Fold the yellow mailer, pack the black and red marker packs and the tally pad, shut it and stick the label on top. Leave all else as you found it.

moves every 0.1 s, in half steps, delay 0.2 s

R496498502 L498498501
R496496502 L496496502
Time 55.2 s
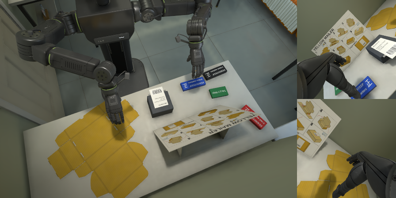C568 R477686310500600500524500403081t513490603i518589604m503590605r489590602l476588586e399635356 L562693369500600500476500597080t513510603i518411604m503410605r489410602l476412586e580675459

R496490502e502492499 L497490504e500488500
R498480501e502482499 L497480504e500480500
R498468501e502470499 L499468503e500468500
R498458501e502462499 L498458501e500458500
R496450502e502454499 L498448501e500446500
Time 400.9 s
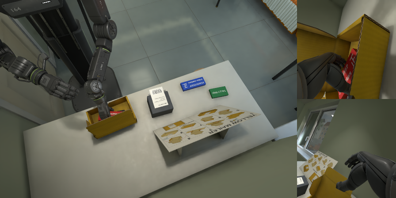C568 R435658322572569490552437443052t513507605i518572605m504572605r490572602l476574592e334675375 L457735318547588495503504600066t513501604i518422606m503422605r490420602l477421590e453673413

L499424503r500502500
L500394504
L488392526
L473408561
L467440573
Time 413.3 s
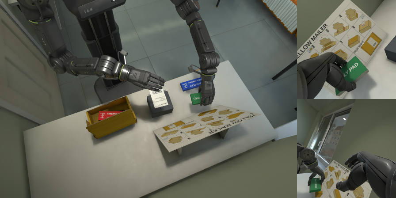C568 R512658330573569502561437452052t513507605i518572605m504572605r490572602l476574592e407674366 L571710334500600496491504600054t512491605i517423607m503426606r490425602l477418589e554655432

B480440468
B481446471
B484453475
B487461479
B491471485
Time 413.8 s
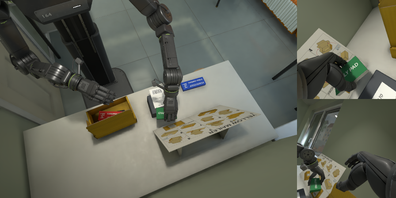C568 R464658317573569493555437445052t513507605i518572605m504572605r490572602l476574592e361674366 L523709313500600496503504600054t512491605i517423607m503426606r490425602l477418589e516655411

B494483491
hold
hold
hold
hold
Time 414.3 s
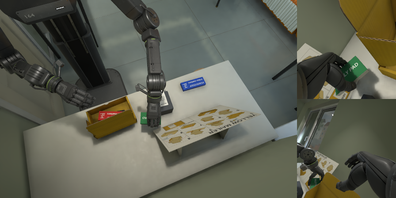C568 R453658314572569491553437443052t513507605i518572605m504572605r490572602l476574592e351674366 L512710309500600496506504600054t512491605i517423607m503426606r490425602l477418589e507655407

hold
hold
hold
hold
hold
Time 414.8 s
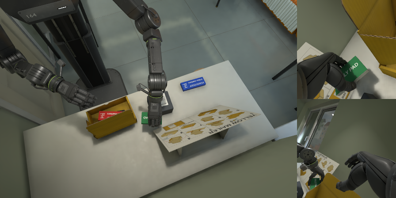C568 R453658315572569491553437443052t513507605i518572605m504572605r490572602l476574592e351674366 L512710310500600496506504600054t512491605i517423607m503426606r490425602l477418589e507655407

L490496547500496500500
L482496592500492500500
L475494627500490500500
L475494636500490500500
L475494636500490500500
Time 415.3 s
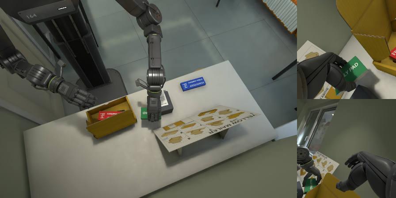C568 R453658314572569491553437443052t513507605i518572605m504572605r490572602l476574592e351674366 L510709322500600496502504600054t512491605i517423607m503426606r490425602l477418589e509655420

L472496631501490502500
L461498609501488502500
L445500582501488502500
L416506533502488499500
L393510492502490499500
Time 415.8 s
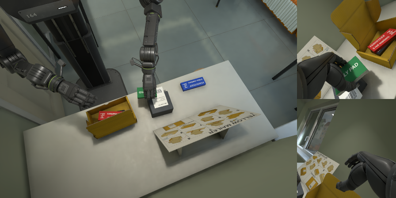C568 R453658315572569491553437443052t513507605i518572605m504572605r490572602l476574592e351674366 L503709347500600496494504600054t512491605i517423607m503426606r490425602l477418589e509649445

L376512464500490500500
L371510453500490500500
L371512453500490500500
L375512451500490500500
L393512435500492500500
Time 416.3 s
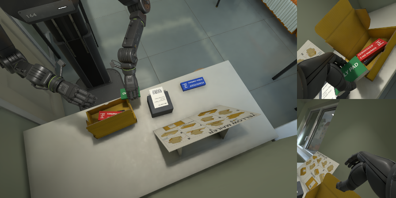C568 R453658314572569491553437443052t513507605i518572605m504572605r490572602l476574592e351674366 L478712342501600497486503599054t512491605i517423607m503426606r490425602l477418589e491665440

L414514414
L434514392500498500500
L448516389
L467510421
L483504462
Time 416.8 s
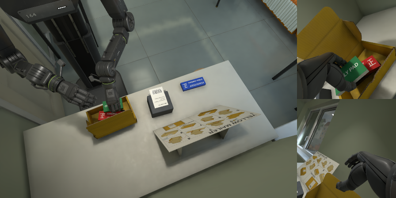C568 R453658314572569491553437443052t513507605i518572605m504572605r490572602l476574592e351674366 L460715323501600497482503598054t512491605i517423607m503426606r490425602l477418589e473674420

hold
hold
hold
hold
L500498500
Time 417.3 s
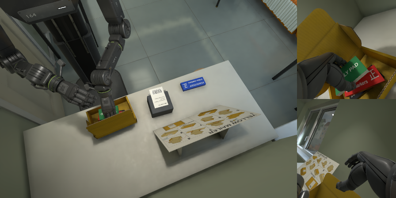C568 R453658315572569491553437443052t513507605i518572605m504572605r490572602l476574592e351674366 L457716318501600497482503598054t512491605i517423607m503426606r490425602l477418589e471675416

L500512500
L498540501
L499560503
L499564503e496500497
L499554503e508498494
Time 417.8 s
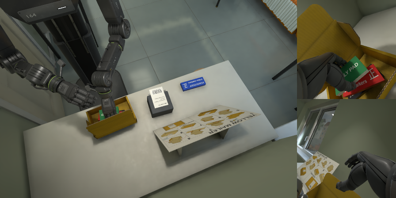C568 R453658315572569491553437443052t513507605i518572605m504572605r490572602l476574592e351674366 L457720318501600497482503598054t512491605i517423607m503426606r490425602l477418589e471675415

L499544503e513496491
L499528503e512496492
L499514503t498482497i500502500r499504500l500499499
hold
Ll500506502
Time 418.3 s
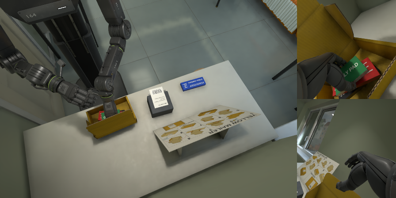C568 R453658314572569491553437443052t513507605i518572605m504572605r490572602l476574592e351674366 L457730318501600497482503598054t512491605i517422607m503426606r490425602l477418589e472674414

Ll500508503
hold
Lt499491499i500501500m501505499r500502500l500499500
Lt501500500i500499500m500500501r501500500l500495498
Lt500501500m500499500r500499500l500494498
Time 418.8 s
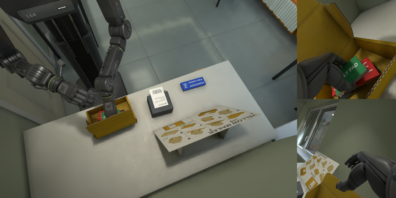C568 R453658314572569491553437443052t513507605i518572605m504572605r490572602l476574592e351674366 L457731318501600497482503598055t511492604i517423607m503426606r489425602l477425591e472674414

Lt500501500i500498500m500498500r500498500
Lt500501500m500498500r500497500l500496499
Lt500502500m500497500r500497500l500497499
Lt500511500i500495499m500493500r500493500l500494497
Lt500512500i500491497l500497498
Lt501508500i500490497l500499500
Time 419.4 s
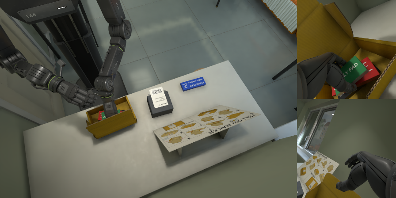C568 R453658315572569491553437443052t513507605i518572605m504572605r490572602l476574592e351674366 L457731318501600497482503598064t512497604i517421607m503420606r489420602l477415588e472674414

Lr500498500l500501501
L500488500l500502501
L500468500
L497440504
L495418512
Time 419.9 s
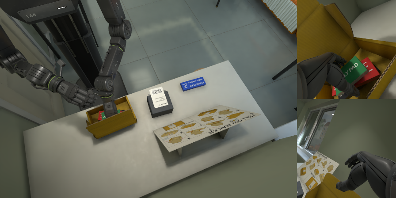C568 R453658315572569491553437443052t513507605i518572605m504572605r490572602l476574592e351674366 L457730318501600497482503598078t513505604i517413605m503417606r489416602l477417588e472674414

L485414532i501500500
L473426561i500501500
L470450565i500502500
L479474547i500502500
hold
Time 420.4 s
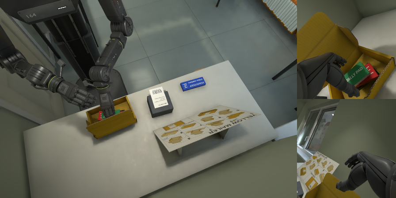C568 R453658315572569491553437443052t513507605i518572605m504572605r490572602l476574592e351674366 L454713326501600496482504598076t513505604i518416606m503417606r489416602l477419589e474674422

hold
hold
hold
hold
L503510492483498497500
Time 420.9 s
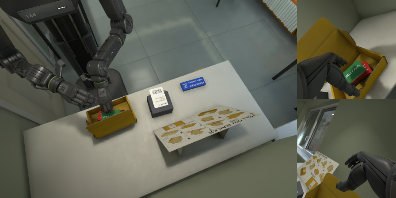C568 R453658314572569491553437443052t513507605i518572605m504572605r490572602l476574592e351674366 L453712328501600497482503598074t513505604i518420607m503417606r489416602l477419589e473674424

L507520478468496494500
L509528469457494490500
L509530469455496491500
L506534472460496491500e465506515
L505538479467498492500e474504506
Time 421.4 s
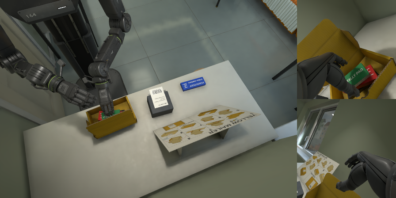C568 R453658315572569491553437443052t513507605i518572605m504572605r490572602l476574592e351674366 L454715323505598479480521596074t513505604i518420607m503417606r489416602l477419589e471675426

L501544488479498495500e486504498
L500548496
L498548501
L499546503
L502536499
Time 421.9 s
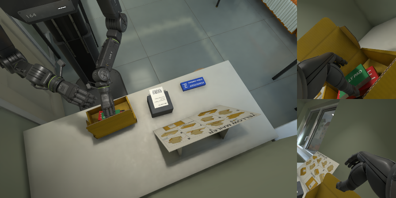C568 R453658314572569491553437443052t513507605i518572605m504572605r490572602l476574592e351674366 L455725319509592462480539590074t513505604i518420607m503417606r489416602l477419589e465676427

L504524496
L509510491
L510504488
L512500487
L512498487
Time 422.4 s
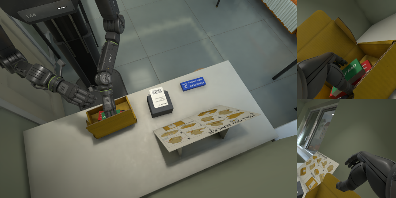C568 R453658315572569491553437443052t513507605i518572605m504572605r490572602l476574592e351674366 L457731317509592462480539590074t513505604i518420607m503417606r489416602l477419589e463676425

L512496487
L510496488
L503488496
L494474505
L484446517
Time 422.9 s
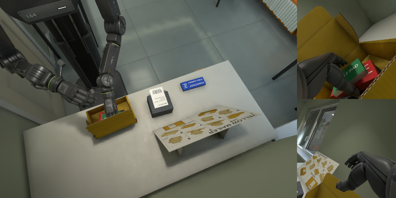C568 R453658314572569491553437443052t513507605i518572605m504572605r490572602l476574592e351674366 L459730315509592462480539590075t513506604i518420607m503417606r489416602l477419589e465676423

L478420527
L464408548
L457414562
L464442552
hold
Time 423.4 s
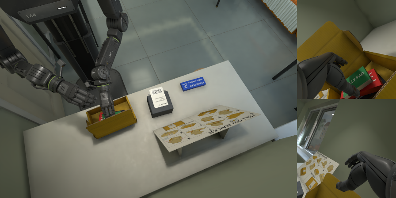C568 R453658314572569491553437443052t513507605i518572605m504572605r490572602l476574592e351674366 L454717320509592462480539590075t513505604i518420607m503417606r489416602l477419589e467675428

L493492508
hold
hold
L499498503
hold
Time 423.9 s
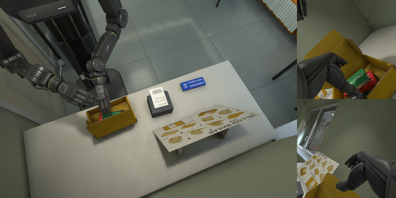C568 R453658314572569491553437443052t513507605i518572605m504572605r490572602l476574592e351674366 L451712325509592462480539590075t513505604i518420607m503417606r489416602l477419589e467675434

L490498525
L475500562
L469500576
L477500556
hold
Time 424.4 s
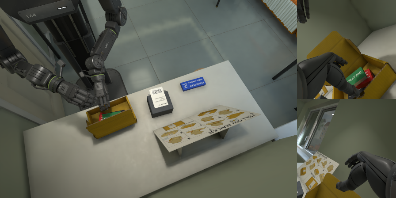C568 R453658314572569491553437443052t513507605i518572605m504572605r490572602l476574592e351674366 L448711333509592462480539590075t513505604i518420607m503417606r489416602l477419589e464674442

hold
hold
hold
hold
hold
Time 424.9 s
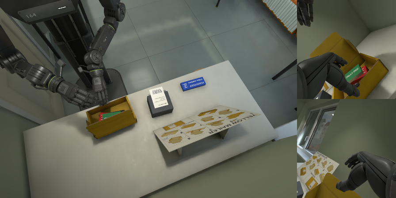C568 R453658314572569491553437443052t513507605i518572605m504572605r490572602l476574592e351674366 L447712335509592462480539590075t513505604i518420607m503417606r489416602l477419589e463673444

hold
L499500503
hold
hold
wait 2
B498506497
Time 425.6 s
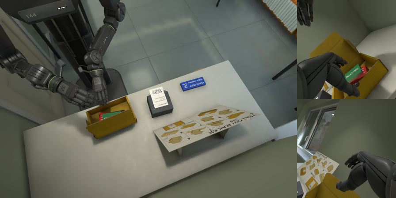C568 R453658314572569491553437443052t513507605i518572605m504572605r490572602l476574592e351674366 L447712336509592462480539590075t513505604i518420607m503417606r489416602l477419589e463673445

B496517491
B493531484
L508498507 B491542479
B489551475
B488558471
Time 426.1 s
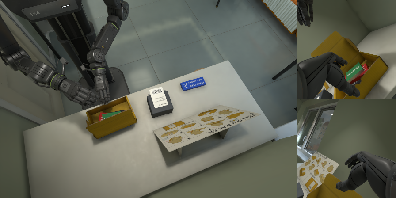C568 R456658317572568489551437442052t513507605i518572605m504572605r490572602l476574592e356674371 L450712339508592462483539591075t513505604i518420607m503417606r489416602l477419589e469673447

B487562469
B487563468
B487561469
B488556471
B489548475
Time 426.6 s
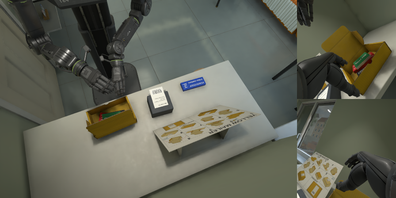C568 R473658329570569481545437436052t513507605i518572605m504572605r490572602l476574592e377674392 L470711351503592461493539592075t513505604i518420607m503417606r489416602l477419589e498673455

B491539480
B494528486
B497515493
hold
hold
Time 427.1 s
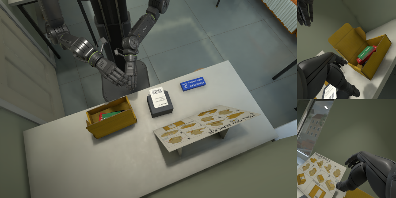C568 R485658336568569476540437433052t513507605i518572605m504572605r490572602l476574592e395674407 L483711358500592461499539592075t513505604i518420607m503417606r489416602l477419589e521673460

hold
hold
hold
hold
hold
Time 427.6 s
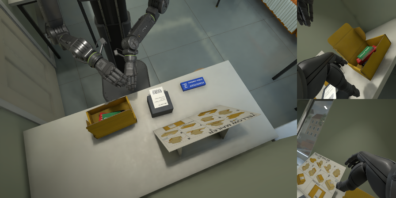C568 R484658336568569476540437433052t513507605i518572605m504572605r490572602l476574592e396674408 L482711358500592461499539592075t513505604i518420607m503417606r489416602l477419589e522673460

hold
hold
R499498503
Re504510496 L501496502e503510501
Re507520492 Le506520499
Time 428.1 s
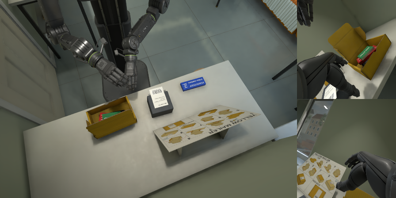C568 R484658335568569476540437433052t513507605i518572605m504572605r490572602l476574592e396674408 L483712358500592461500539592075t513505604i518420607m503417606r489416602l477419589e522673460

Re512532487 Le508532498
Re512536485 L499498503e508536498
Re512536485 L499500503e507538496
Re511530486 Le505532497
R499498503
